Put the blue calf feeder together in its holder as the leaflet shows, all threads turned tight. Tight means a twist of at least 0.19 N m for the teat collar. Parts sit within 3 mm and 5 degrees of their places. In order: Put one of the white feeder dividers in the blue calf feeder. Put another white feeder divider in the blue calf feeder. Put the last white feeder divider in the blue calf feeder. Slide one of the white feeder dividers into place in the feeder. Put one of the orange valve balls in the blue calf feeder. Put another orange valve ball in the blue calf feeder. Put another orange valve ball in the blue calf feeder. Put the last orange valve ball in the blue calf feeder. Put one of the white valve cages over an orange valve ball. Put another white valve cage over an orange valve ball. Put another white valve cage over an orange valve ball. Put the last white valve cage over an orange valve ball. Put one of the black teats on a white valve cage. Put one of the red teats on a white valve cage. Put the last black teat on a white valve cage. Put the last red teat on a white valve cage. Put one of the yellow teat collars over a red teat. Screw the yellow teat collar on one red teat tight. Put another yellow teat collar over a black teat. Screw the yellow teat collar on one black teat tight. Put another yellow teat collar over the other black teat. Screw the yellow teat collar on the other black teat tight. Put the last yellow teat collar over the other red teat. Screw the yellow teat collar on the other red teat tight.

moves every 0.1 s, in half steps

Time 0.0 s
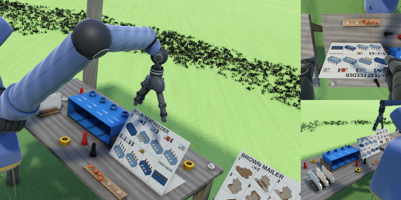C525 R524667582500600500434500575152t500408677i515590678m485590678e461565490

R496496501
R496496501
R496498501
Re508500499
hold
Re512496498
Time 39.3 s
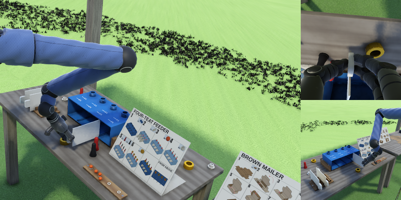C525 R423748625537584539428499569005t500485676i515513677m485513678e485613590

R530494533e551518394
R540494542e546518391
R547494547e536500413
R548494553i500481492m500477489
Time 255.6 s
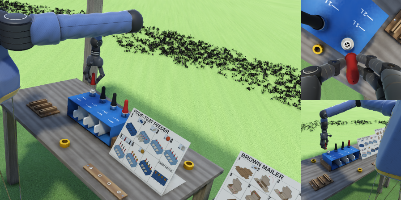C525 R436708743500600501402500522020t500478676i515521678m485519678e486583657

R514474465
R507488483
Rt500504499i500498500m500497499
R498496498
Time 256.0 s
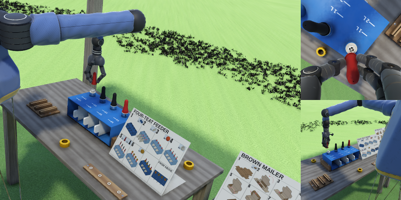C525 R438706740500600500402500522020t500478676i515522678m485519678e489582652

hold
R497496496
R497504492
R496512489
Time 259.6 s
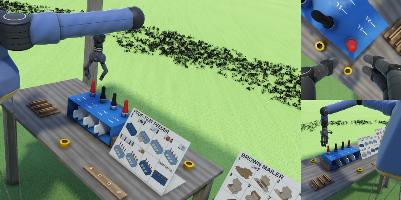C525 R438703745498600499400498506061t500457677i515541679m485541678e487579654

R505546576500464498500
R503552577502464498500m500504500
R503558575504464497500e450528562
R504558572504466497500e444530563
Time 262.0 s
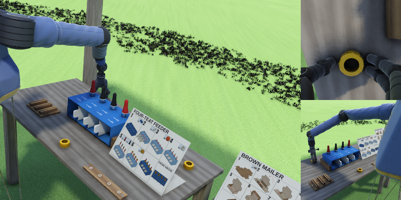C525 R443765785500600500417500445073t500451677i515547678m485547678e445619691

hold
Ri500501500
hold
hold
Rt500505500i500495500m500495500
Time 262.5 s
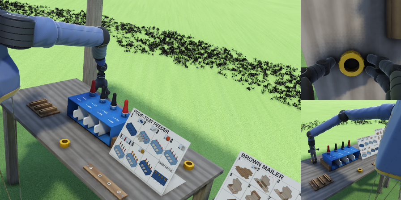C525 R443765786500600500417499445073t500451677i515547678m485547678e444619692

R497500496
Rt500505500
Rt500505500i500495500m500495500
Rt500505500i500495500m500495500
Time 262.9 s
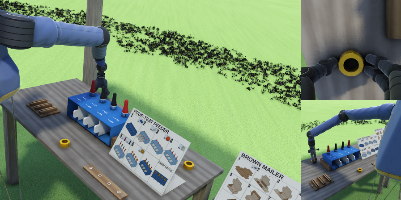C525 R443765785500600500417500445063t500457677i515544678m485543678e444619692

Rt500506500i500495500m500495500
Rt500506500i500495500m500495500
Rt500506500i500495500m500495500
Rt500506500i500495500m500495500
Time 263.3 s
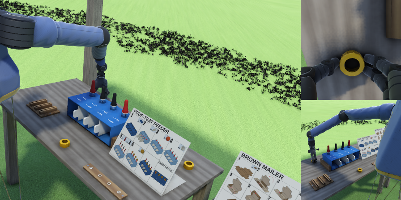C525 R443765786500600500417500445053t500463677i515540678m485538678e444619692

Rt500506500i500495500m500494500
Rt500501500i500495500m500499500
Rt500506498i500496499m500496499
Rt500517495i500488497m500488497
Rt500528491i500480495m500480495
Rt500529489i500477494m500477493
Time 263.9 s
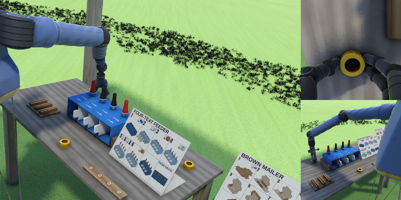C525 R443765785500600500417500445048t500466676i515538678m485536678e444619692

Rt500529490m500477494
Rt500528490i500476494
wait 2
R497484496
R493466495500496500500
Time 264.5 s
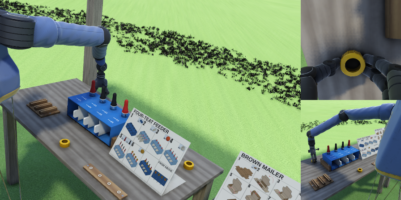C525 R443764785500600500417500445047t500467676i515537678m485536678e445619691

R483438495500490500500
R470414491500486500500e516436501
R455406487500478500500
R444408483500472500500
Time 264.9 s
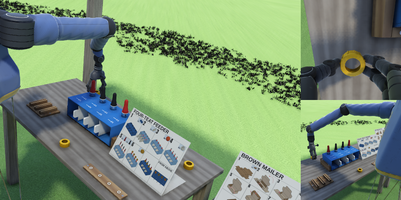C525 R436747783500600501425500434047t500467676i515537678m485536678e451604690

R434416483500468500500
R430420482498464500500
R429428480498462500500
R428430482498462500500e485442509
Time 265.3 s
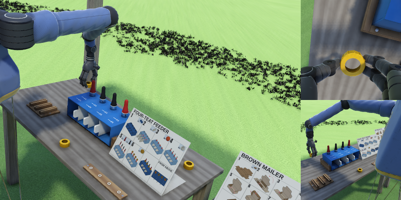C525 R421730780500600501446501416047t500467676i515537678m485536678e453589689

R430434482498464500500e478448512
R428434482498464500500e477446510
R428440480498464500500
R429442480498464500500
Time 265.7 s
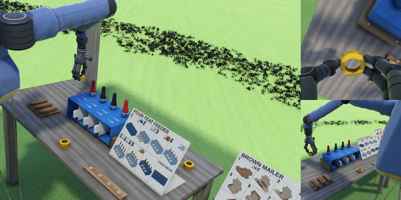C525 R408719776500600501467501405047t500467676i515537678m485536678e449576690

R430440482498464500500
R430438482500464500500
R429440480500464500500
R429440480498464500500
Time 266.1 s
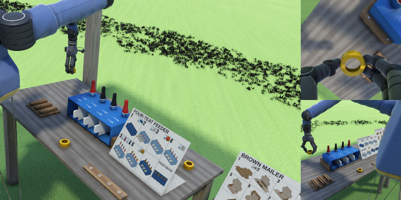C525 R393706772500600501494501400047t500467676i515537678m485536678e445565691

R432442481498464500500
R436448483498468500500e465458508
R451460488500476500500
R468474493500484500500
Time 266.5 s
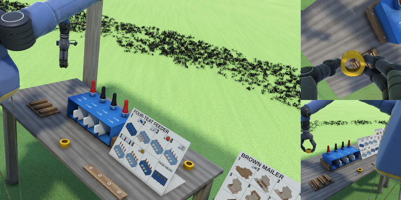C525 R380695769500600501519501402047t500467676i515537678m485536678e438555692

R485486495
hold
hold
hold
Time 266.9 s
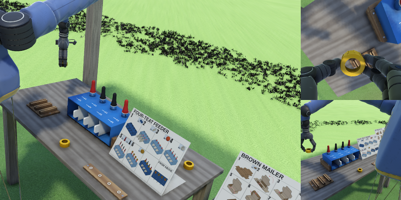C525 R379694769500600500521500402047t500467676i515537678m485536678e437554692

hold
hold
R496498499
R494498499
hold
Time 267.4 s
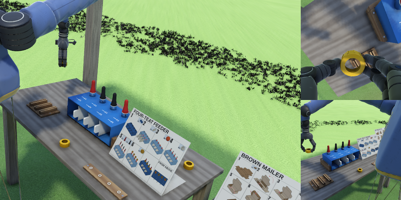C525 R378694769500600500521500402047t500467676i515537678m485536678e437554692

hold
hold
B499498495
B498493482
B496487465
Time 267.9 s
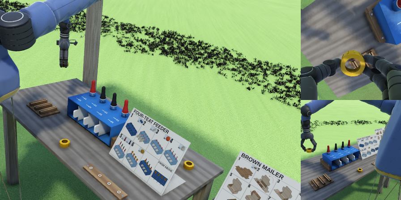C525 R383694767500600500519500402047t500467676i515537678m485536678e441554688

B493482451
B492479443
B492478441
B492480447
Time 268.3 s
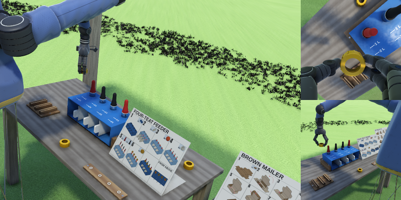C525 R422694746500600500502500400047t500467676i515537678m485536678e465554660

R492498503 B494485459
B497492477
hold
hold
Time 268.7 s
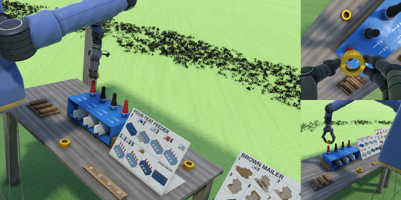C525 R438694734499600501494501400047t500467676i515537678m485536678e474554645

hold
hold
hold
hold
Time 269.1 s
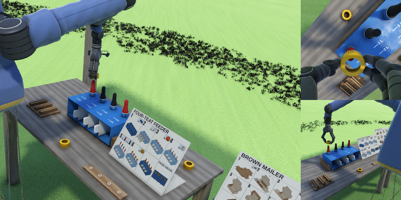C525 R438694734500600500494500400047t500467676i515537678m485536678e475554645

hold
hold
R494504503
R494510503
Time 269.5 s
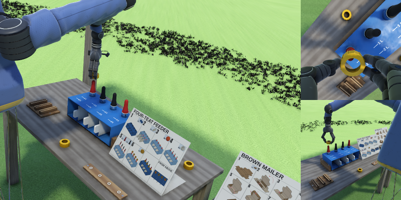C525 R438694734500600500494500400047t500467676i515537678m485536678e474554645

R493522505
R491532506
R491542506
R493550505
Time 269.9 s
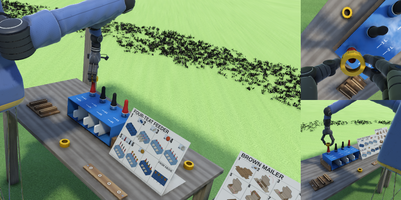C525 R437701736500600500494500400047t500467676i515537678m485536678e473559648

R492562503
R496566501
R498566498e493546517
R498556498e496544513
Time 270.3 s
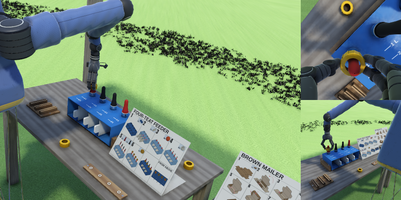C525 R436714736500600500494500400047t500467676i515537678m485536678e472569652

R496536501e503542506
R498520498e506536501
R498510498e508532499
R496504499e506526499
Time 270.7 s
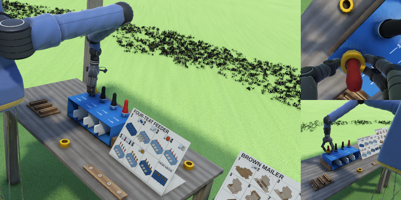C525 R436722736500600500494500400047t500467676i515538678m485536678e473576652

R496502501t500526491i500475493m500477493e504520499
hold
hold
hold
